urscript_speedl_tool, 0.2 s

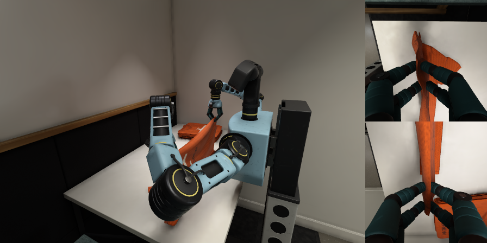R 200 353 1121, 0 100 0, -88 0 47, 0, tips 19 -6 131, 19 10 131, -19 8 130, -19 -8 130. L -77 352 591, 0 100 0, -89 0 46, 1, tips 18 -2 128, 19 -19 129, -19 -11 128, -19 6 127. Base. Camera 606, -1 31 95, 100 3 0

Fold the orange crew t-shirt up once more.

speedl(in_tool([-0.002, 0.046, 0.043, 0.00, 0.00, 0.00]), a=5) # right
rq_move(255) # right
set_thumb([0.000, 0.000, 0.000]) # right
set_index([0.000, 0.000, 0.000]) # right
set_middle([0.000, 0.000, 0.000]) # right
set_ring([0.000, 0.000, 0.000]) # right
speedl(in_tool([-0.004, 0.045, 0.043, 0.00, 0.00, 0.00]), a=5) # left
rq_move(255) # left
set_thumb([0.000, 0.000, 0.000]) # left
set_index([0.000, 0.000, 0.000]) # left
set_middle([0.000, 0.000, 0.000]) # left
set_ring([0.000, 0.000, 0.000]) # left
set_base([0.000, 0.000, 0.00])
